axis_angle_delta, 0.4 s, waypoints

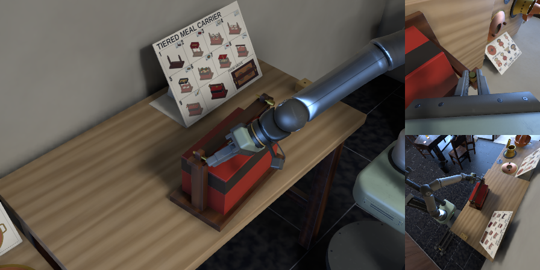R 322 634 1005, 49 62 -61, -10 74 67, 15. Base. Camera -253 1242 1849, 53 -52 -67, -69 -72 1

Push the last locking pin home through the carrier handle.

position: 0.6 0.1 0.1; rotation: 0.32 -0.66 -0.68 0.4; gripper: 0.0
base: 0.0 0.1 0.0
